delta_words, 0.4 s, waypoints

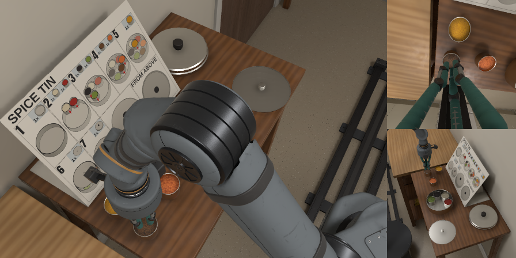R -106 839 296, 0 100 1, -36 0 93, 12. Camera 914, 0 85 53, 100 0 0

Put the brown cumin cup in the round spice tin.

R left 1 down 2 near 1 tipaway 0
